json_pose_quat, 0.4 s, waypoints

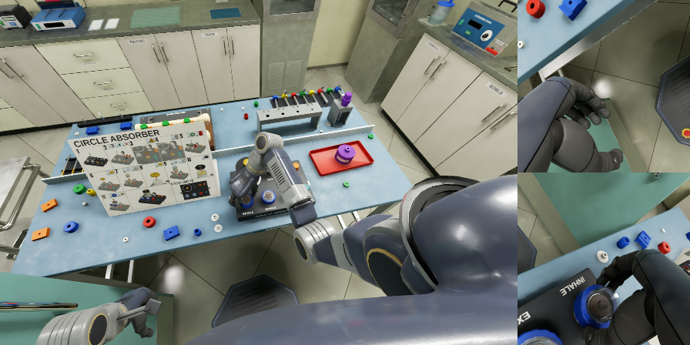R 421 -79 75, 0 0 -100, -36 93 0, 50, tips 16 13 124, 24 79 125, 6 79 125, -10 42 56, -22 42 51. L 158 253 93, -47 0 -88, -88 0 47, 40, tips 15 -19 124, 21 -74 125, 4 -74 126, -12 -75 122, -27 -77 109. Base. Head -18 56. Camera 100 -21 738, 53 -17 -83, -31 -95 0
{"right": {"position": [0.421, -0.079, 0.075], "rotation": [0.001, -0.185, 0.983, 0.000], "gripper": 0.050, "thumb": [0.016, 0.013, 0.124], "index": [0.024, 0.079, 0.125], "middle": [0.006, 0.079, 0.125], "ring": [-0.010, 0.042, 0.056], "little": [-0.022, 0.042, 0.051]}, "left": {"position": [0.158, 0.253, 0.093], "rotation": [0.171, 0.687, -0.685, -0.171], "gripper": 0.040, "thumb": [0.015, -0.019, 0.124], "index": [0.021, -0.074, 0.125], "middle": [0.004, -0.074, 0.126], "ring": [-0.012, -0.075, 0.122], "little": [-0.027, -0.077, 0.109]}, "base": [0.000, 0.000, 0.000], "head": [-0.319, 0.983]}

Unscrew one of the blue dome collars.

{"right": {"rotation": [0.000, -0.031, 1.000, -0.001], "gripper": 0.058, "thumb": [0.015, 0.010, 0.124], "index": [0.024, 0.083, 0.125], "middle": [0.006, 0.082, 0.125], "ring": [-0.010, 0.041, 0.057], "little": [-0.021, 0.040, 0.053]}, "left": {"position": [0.157, 0.252, 0.093], "rotation": [0.169, 0.687, -0.687, -0.164], "thumb": [0.015, -0.019, 0.125], "index": [0.021, -0.074, 0.126]}}
